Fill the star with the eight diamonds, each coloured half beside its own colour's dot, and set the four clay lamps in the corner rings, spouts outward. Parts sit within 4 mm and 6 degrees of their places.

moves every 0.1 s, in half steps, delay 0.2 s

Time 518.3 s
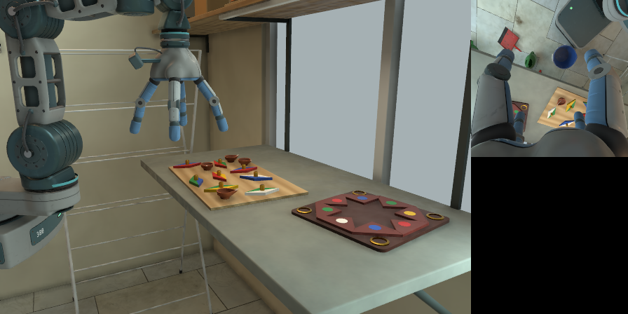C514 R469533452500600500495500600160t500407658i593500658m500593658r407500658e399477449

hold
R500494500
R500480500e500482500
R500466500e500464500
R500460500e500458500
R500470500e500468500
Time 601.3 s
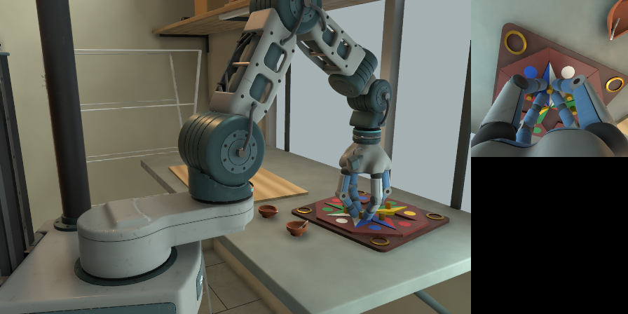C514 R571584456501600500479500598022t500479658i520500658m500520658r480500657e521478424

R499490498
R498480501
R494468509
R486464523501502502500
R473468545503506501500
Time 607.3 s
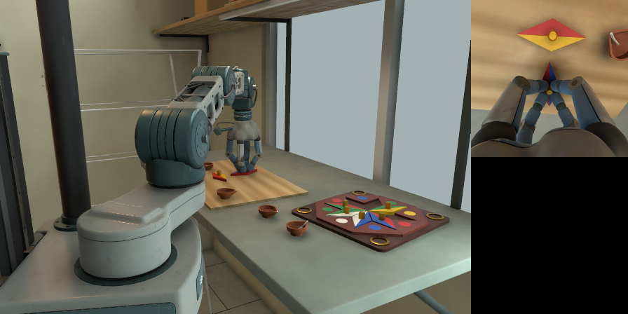C514 R506585561502600505525494597013t500484658i516500658m500516658r484500658e486515488

Rt500503498i493500496m500493496r505500497
Rt500505496i490500494m500490494r509500494
Rt500505497i491500495r508500495
Rm500491496
R502494499i492500496m500492496
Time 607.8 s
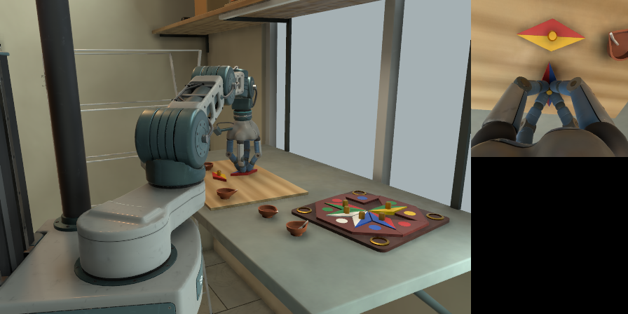C514 R506585561502600505525494597010t500485657i514500658m500514658r486500658e486515488

R502482499
R508468490500506500500
R518462480500514500500
R536462459500526500500
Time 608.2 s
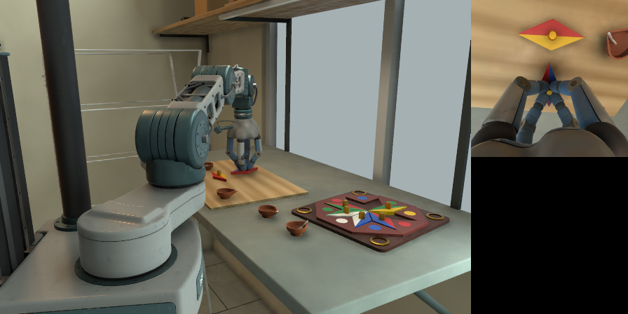C514 R506583561502600505525494597009t500485657i514500657m500514658r486500657e486514488

R551466442498540501500
R569478422498554501500e525430449
R579492411500562500500
R582498405500564500500
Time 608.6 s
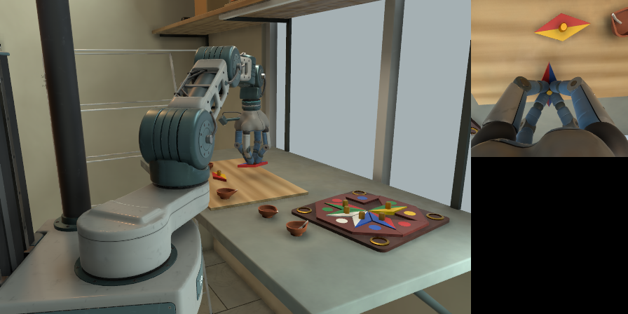C514 R515576551503600505546495588009t500485657i514500657m500514658r486500657e489504482

R586500403500566500500
R587500404498566501500
R585500405498566501500
R585500405498566501500
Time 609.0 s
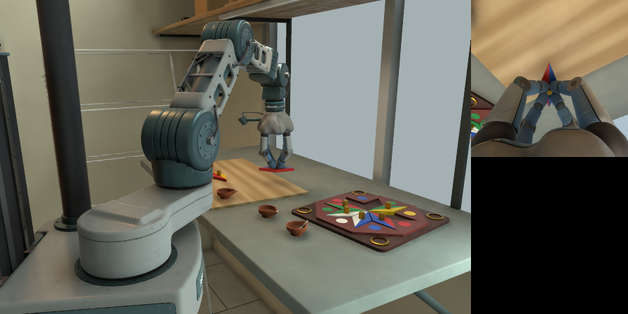C514 R532575531504600503582494557009t500485657i514500657m500514658r486500657e495491469

R584500404500566500500
R587498404499566498500
R585498405497564499500
R585500405498564501500
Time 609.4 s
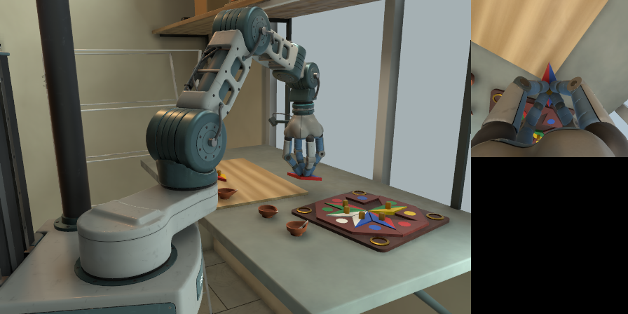C514 R550575511505600501599495513009t500485657i514500657m500514658r486500657e503486459

R583502406500564500500
R573502417500558500500
R561506432499548498500
R542514453499532498500
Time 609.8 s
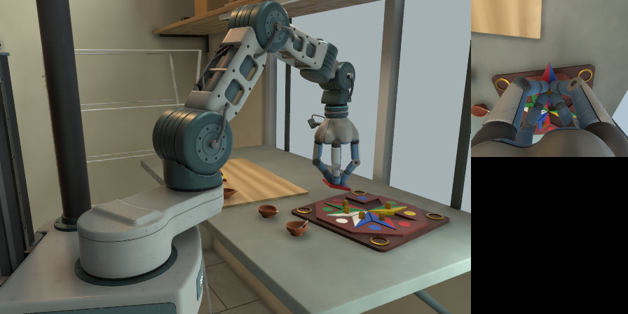C514 R568575491505600498594495466009t500485657i514500657m500514658r486500657e511485451

R527520472500520500500
R512522488
R505522497
R500516500499500498500
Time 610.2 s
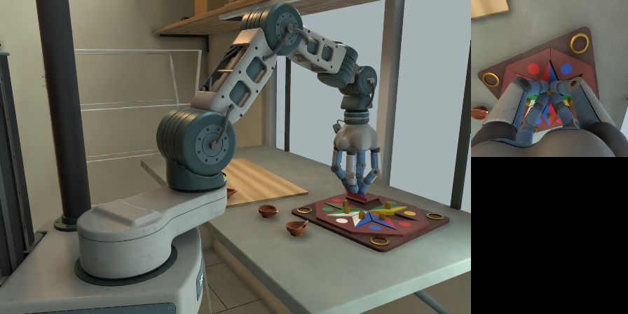C514 R575579482504600497584495447009t500485657i514500657m500514658r486500657e517486447

R499508498
R498504501
hold
hold
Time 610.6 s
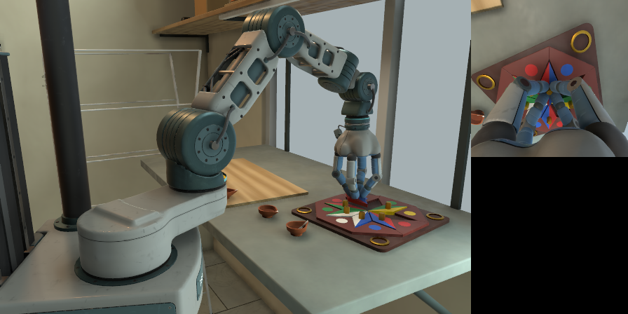C514 R576582482504600497584495446009t500485657i514500657m500514658r486500657e518488447

Rm500491495
hold
R500502500
R502506499
R503510501
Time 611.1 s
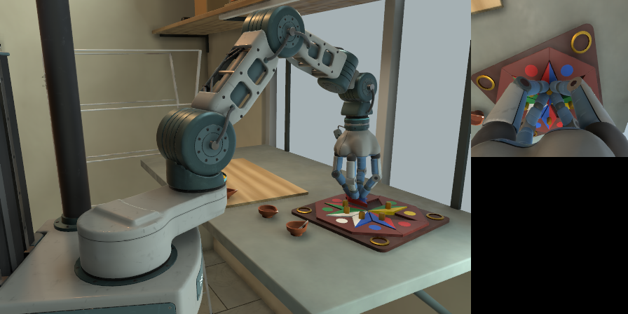C514 R576582482505600497584494446009t500485657i514500657m500514658r486500657e518488447

R500514500
R500514500
R500510500
R500506500
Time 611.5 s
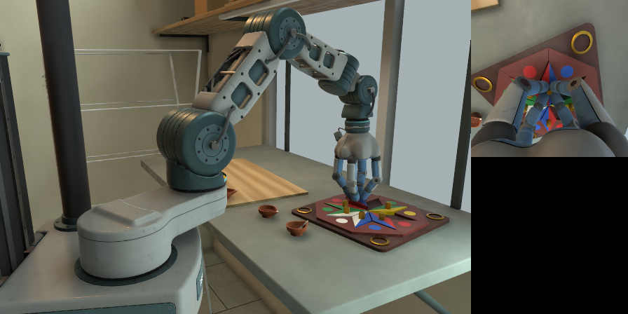C514 R576584482504600497584494446009t500485657i514500657m500514657r486500657e519488448

R500502500
hold
hold
Rt500503499i494500498m500493497r506500498
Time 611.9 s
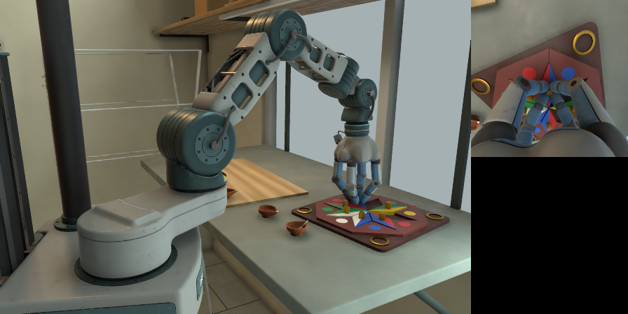C514 R576585482505600497584494446009t500485657i514500657m500514658r486500657e519489448

R500498500t500501500i498500499m500498499r502500499
R500494500t500499500i501500500m500501500r499500500
R500492500t500497500i503500500m500503500r497500500
Rt500495500i505500500m500505500r495500500
Rt500494500i506500500m500507500r494500500
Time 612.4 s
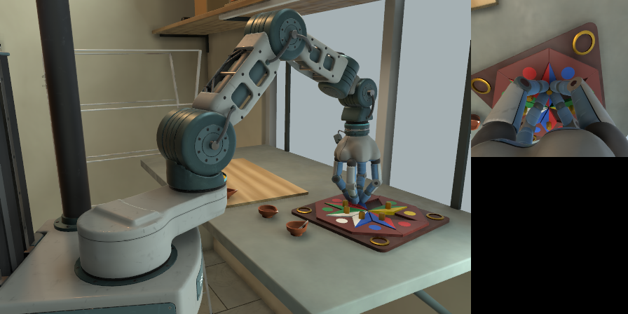C514 R576585482504600497584495446011t500485657i515500658m500515658r485500658e519489448

R500498500t500496500m500505500r496500500
hold
hold
R499490498
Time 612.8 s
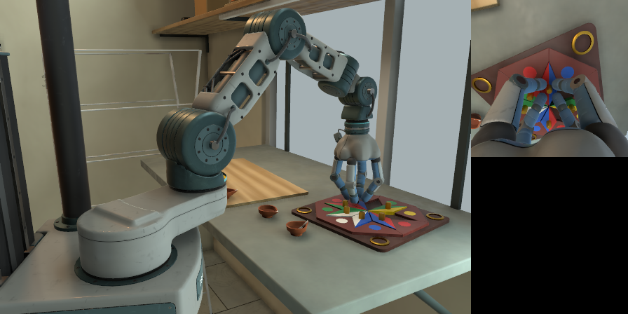C514 R576584482504600497584494446023t500479657i521500658m500521658r479500658e519489448

R498480501
R491470505
R481466514501498502500
R460466530501496502500
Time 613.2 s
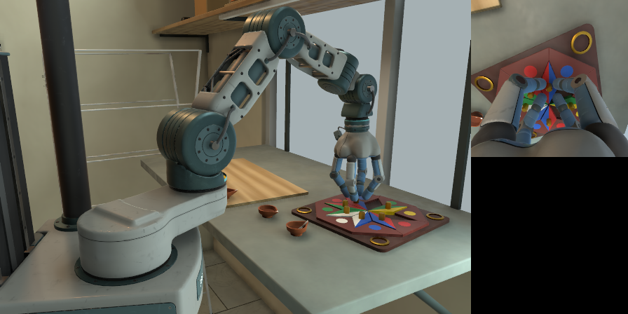C514 R576582482505600497584494446025t500478657i522500658m500522658r479500658e518488448

R439474542501494502500e453486519
R419486559500494500500e445488529
R408496568498492501500
R402500570499492503500
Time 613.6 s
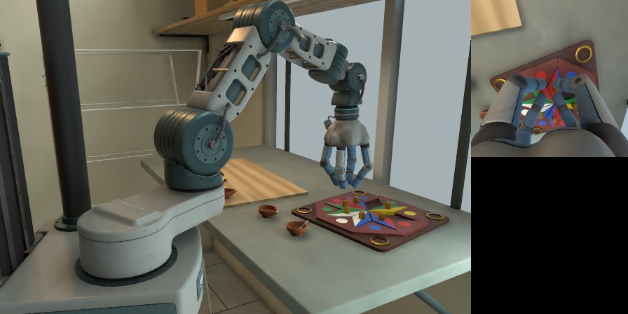C514 R568576488504600498586496449025t500478657i522500658m500522658r479500658e512485449

R402500570501492502500
R400500571501490502500
R401500573501490502500
R403500572501492502500
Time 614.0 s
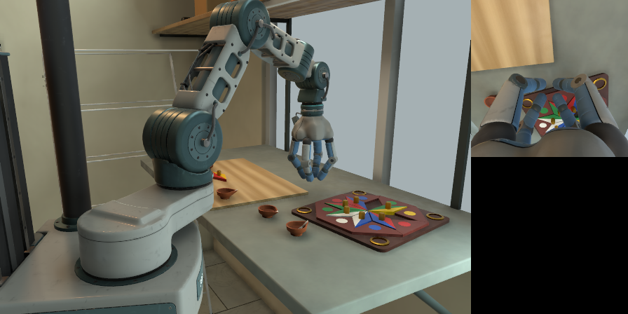C514 R548575503503600498588496453025t500478657i522500658m500522658r479500658e500483455

R403500572501492502500
R400500571501492502500
R402500570501492502500
R403500572502492503500
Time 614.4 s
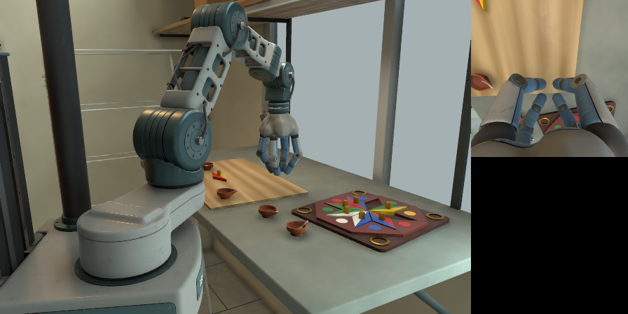C514 R528575518503600498591497459025t500478657i522500658m500522658r479500658e490483462

R403500572502490503500
R401500573501490502500
R404500569501492502500
R416500561501494502500
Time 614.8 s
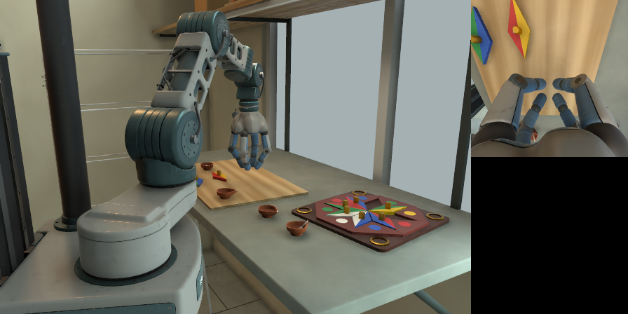C514 R507575533501600499594499465025t500478657i522500658m500522658r479500658e481487470

R430500550501494502500
R451506535
R469514522503496501500
R487520510
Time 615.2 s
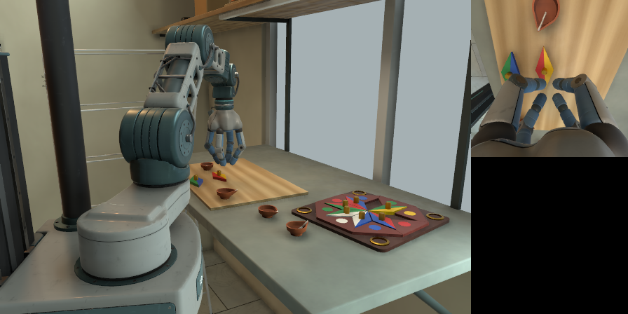C514 R489575546500600499595500470025t500478657i522500658m500522658r479500658e473493479

R497520502
R502516499500500500500
R502510499
hold
